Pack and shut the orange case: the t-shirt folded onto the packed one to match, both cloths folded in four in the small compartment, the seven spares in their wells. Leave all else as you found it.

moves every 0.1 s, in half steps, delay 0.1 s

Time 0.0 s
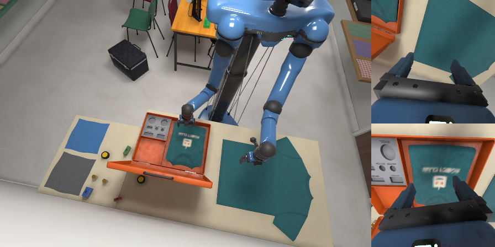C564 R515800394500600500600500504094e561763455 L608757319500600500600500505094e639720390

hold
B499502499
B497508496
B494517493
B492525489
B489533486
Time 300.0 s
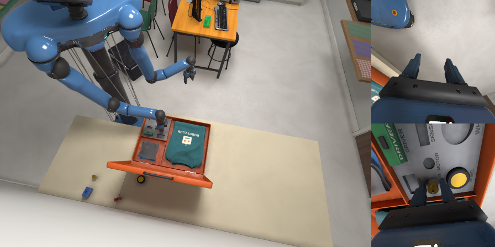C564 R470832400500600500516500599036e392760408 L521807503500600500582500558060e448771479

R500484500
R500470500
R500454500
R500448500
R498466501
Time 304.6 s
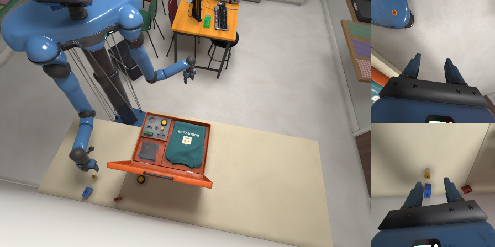C564 R364808308500599483600500498054e350770394 L521807502500600500582500558060e448771479

R477512448496516501500
R479514451497514502500
R481516457498512501500
R483518460497512500500
R486518463497512500500
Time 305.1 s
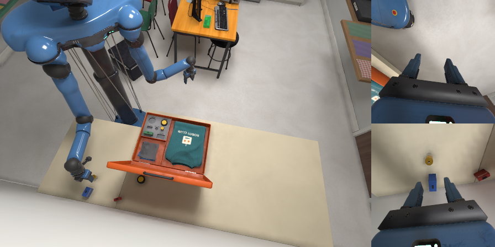C564 R357812293497598482598500482054e350767381 L521807502500600500582500558060e448771479

R487518465498510501500
R488518467498510501500
R489518468497510500500
R489516471497508500500
R490514473498508501500
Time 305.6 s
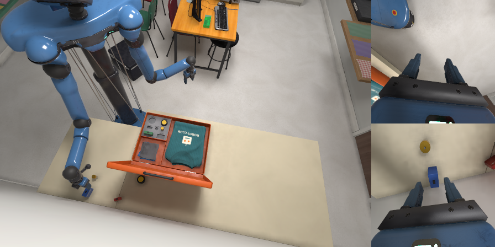C564 R354817284495598481596500472054e349764374 L521807502500600500582500558060e448771479

R494508485
hold
R500500500
hold
hold
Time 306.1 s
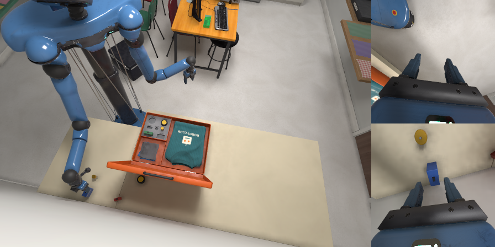C564 R353819281493598481595500469054e350763372 L521807502500600500582500558060e448771479

hold
hold
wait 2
R499514498500502500497
R499528496499502498494
R498538494
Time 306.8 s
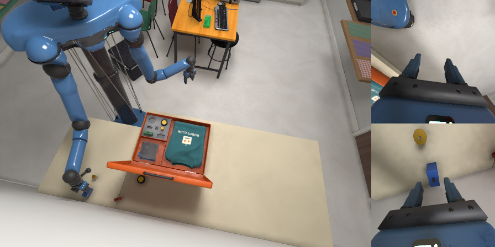C564 R353822280494598480595500468048e350762371 L521807503500600500582500558060e448771479

R497542492
R500542493
R500536493
R499526496
R499516498500500500497
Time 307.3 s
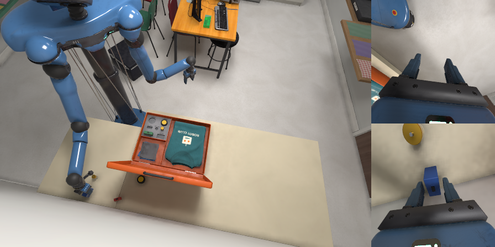C564 R352833278494598480595499468048e350761368 L521807502500600500582500558060e448771479

R500508500500500500497
hold
R500500500500500500497
R500498500500500500460
R500498500500500500460
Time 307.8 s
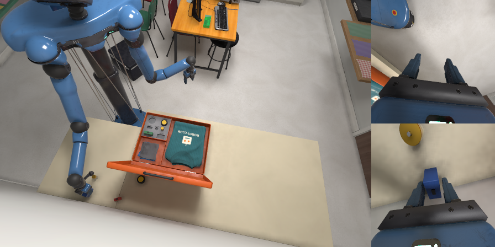C564 R352834278494598480595500468038e350761368 L521807502500600500582500558060e448771479

R500500500500500500468
hold
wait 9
R500484500
R501468502
R501460504
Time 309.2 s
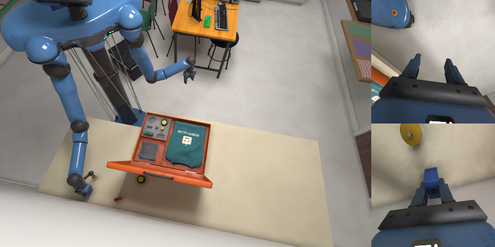C564 R352833278494598480595500468032e350761368 L521807502500600500582500558060e448771479

R502460506
R503460508500500503500
R503464508500498503500
R505468511500494500500
R506470515500492500500
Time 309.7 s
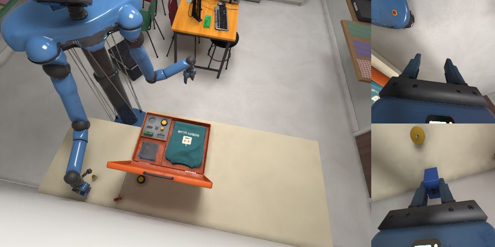C564 R353821280493598480595500470032e350763372 L521807502500600500582500558060e448771479

R510470525500490500500
R514468532500488500500
R519470543500486500500
R524470550500484500500
R528472556500484500500
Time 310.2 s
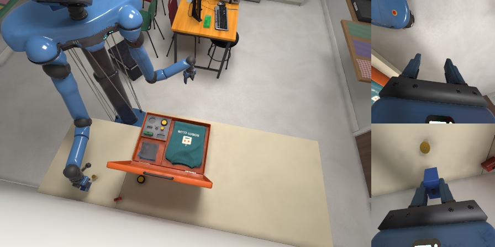C564 R357813289496598479598500481032e350767381 L521807502500600500582500558060e448771479

R530474562502484499500
R533480565502480499500
R534484564500478500500
R537488565500478500500
R539488568500476500500
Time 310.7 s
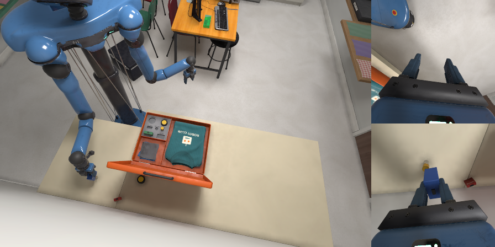C564 R366807306500598479600500499032e350771396 L521807502500600500582500558060e448771479

R543488573500474500500
R546490577501472502500
R549492581502472499500
R550492582502472499500
R554492582500470500500
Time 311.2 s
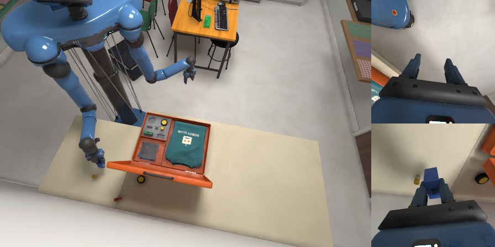C564 R378805327505598479597500524032e347772411 L521807502500600500582500558060e448771479

R559492581500468500500
R562494581502468499500
R564496577502470499500
R565498572502470499500
R567498568502468499500
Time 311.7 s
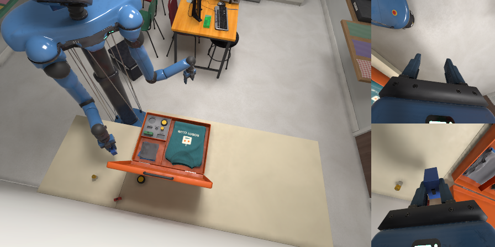C564 R394803349510598481586501552032e341772419 L521807503500600500582500558060e448771479

R570500563502468499500
R574502558502470499500
R580504553502470499500
R582504549502470499500
R585504545500470500500
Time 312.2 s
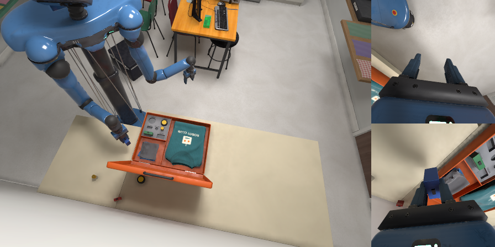C564 R414804366515598486567501574032e343772415 L521807502500600500582500558060e448771479

R585504542500470500500
R584504538502472499500
R582506534502474499500
R580506531502476499500
R574506528500476497500
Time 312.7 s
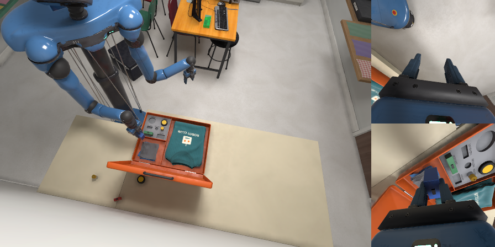C564 R437806376518598490545501589032e357772409 L521807502500600500582500558060e448771479

R566506523499476498500
R561508520500478500500
R561508515502482499500
R559510514502486499500
R557514513500488500500
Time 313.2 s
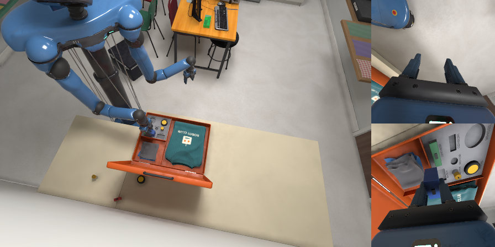C564 R455809382520598495526500597032e370769406 L521807502500600500582500558060e448771479

R554520513499490498500
R544522510499492498500
R532522506500492500500
R517522503500494500500
R506524501502496499500
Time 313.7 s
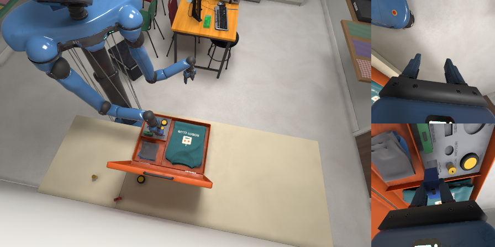C564 R467815385519598496518500598032e378766405 L521807503500600500582500558060e448771479

R500528500
R500532500
R500534500
R498532501
R497520500
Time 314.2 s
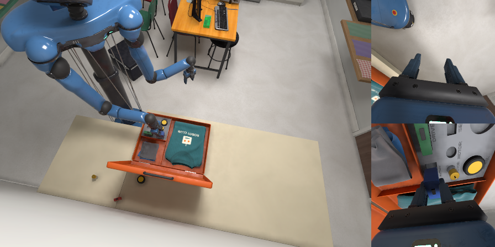C564 R467824385520598497516500599032e378766405 L521807502500600500582500558060e448771479

hold
hold
hold
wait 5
R501498502
R501500502
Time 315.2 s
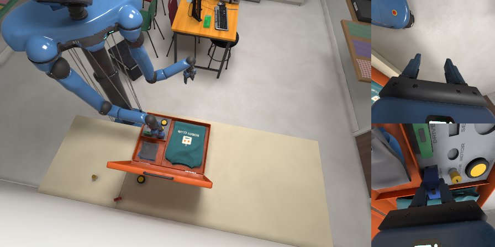C564 R467826385520598497516500599032e378766405 L521807502500600500582500558060e448771479

R501504502
R501506502
R502508499
R500510500
R500510500
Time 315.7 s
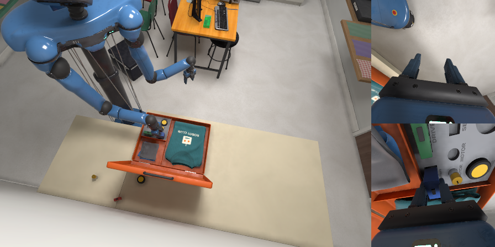C564 R468828385520598497516500599032e378766405 L521807502500600500582500558060e448771479

R498510501
R500498500500500500500
R498498501
hold
hold
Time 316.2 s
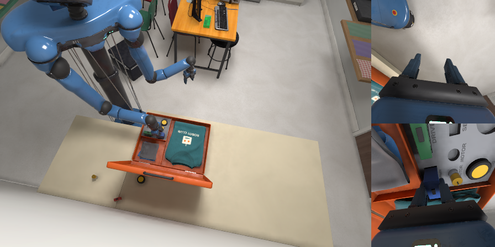C564 R468828385521598497516500599032e378766405 L521807502500600500582500558060e448771479

hold
hold
hold
hold
R500498500498500501500
hold
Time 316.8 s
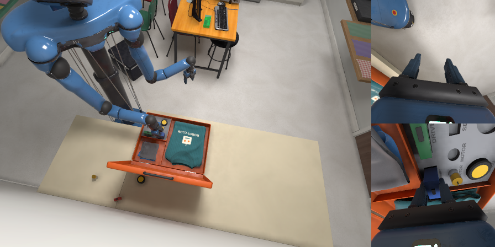C564 R468828385520598496516500599032e378766405 L521807502500600500582500558060e448771479

hold
hold
R497498500
R494498499
R496502498
R497504500
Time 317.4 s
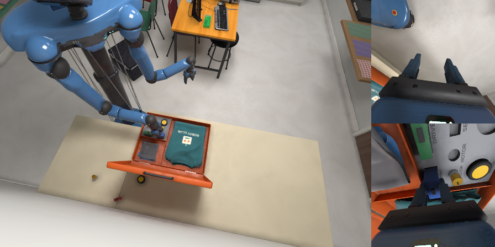C564 R467828385520598496516500599032e378766405 L521807502500600500582500558060e448771479

R500506500
R500508500
R500506500
R500504500
R500506500
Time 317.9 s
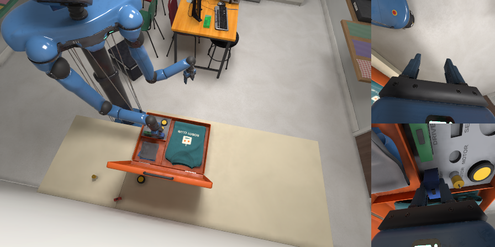C564 R467830385520598496516500599032e378766405 L521807502500600500582500558060e448771479

R500506500
R500506500
R500506500
hold
R500498500
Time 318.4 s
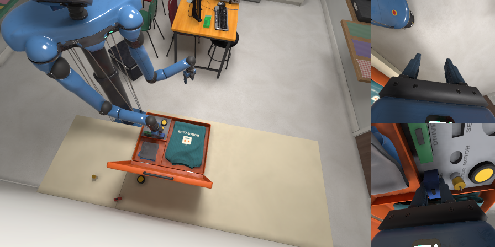C564 R467832385520598496516500599032e378766405 L521807503500600500582500558060e448771479

hold
hold
hold
hold
hold
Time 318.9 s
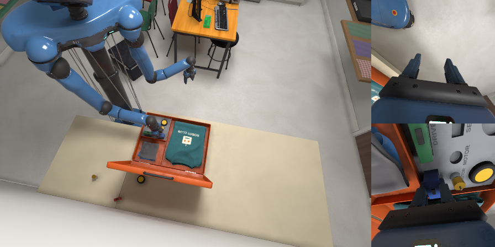C564 R467832385520598496516500599032e378766405 L521807502500600500582500558060e448771479

R500498500500500500514
R498500501500500500510
hold
hold
hold
hold
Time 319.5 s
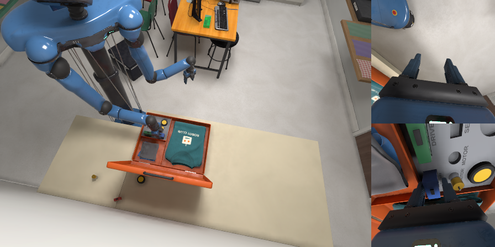C564 R467832386520598496516500599045e378766406 L521807503500600500582500558060e448771480

R498500494
hold
hold
hold
hold
